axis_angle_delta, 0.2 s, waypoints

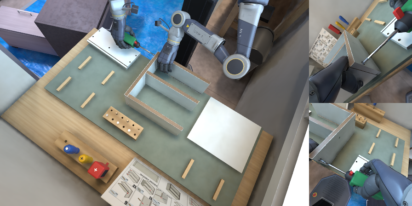R 325 -146 116, -40 27 -87, 91 5 -40, 35, tips 15 19 125, 20 69 125, 4 69 125, -13 69 122, -28 67 110. L 323 59 68, 2 18 -98, -100 2 -1, 10, tips 5 -30 123, 22 -55 125, 4 -55 124, -13 -55 121, -28 -55 109. Base. Camera 786 240 840, -33 -14 -93, -55 83 7

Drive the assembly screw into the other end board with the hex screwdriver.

right position: -0.1 0.5 0.2; rotation: 0.45 0.87 -0.19 1.2; gripper: 2.1; thumb: 1.0 5.4 -2.6; index: 0.0 -2.5 -0.9; middle: 0.1 -1.4 -0.5; ring: 0.1 -0.6 -0.2; little: 0.1 -0.3 0.0
left position: -0.2 -0.3 -0.5; rotation: -0.28 -0.38 -0.88 0.8; gripper: 0.0; thumb: 1.5 -4.6 -2.6; index: -0.3 2.4 -1.3; middle: 0.1 1.0 -0.6; ring: 0.1 0.7 -0.3; little: 0.1 0.2 -0.1
base: 0.0 0.0 0.0
